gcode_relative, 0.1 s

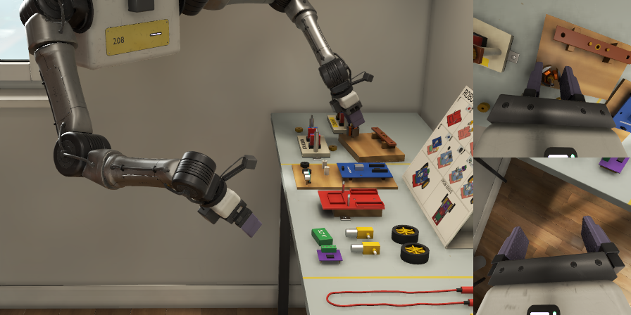R 596 -153 906, 6 66 -74, 99 -15 -5, 94. L 352 631 900, 24 40 -88, 86 -51 0, 32. Base. Camera 1554 -1152 1557, -65 68 -35, 72 69 0

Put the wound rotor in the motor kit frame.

T2 G91 G1 X0.5 Y-0.2 Z-0.2 A-0.4 B-0.3 C0.5 S0.4
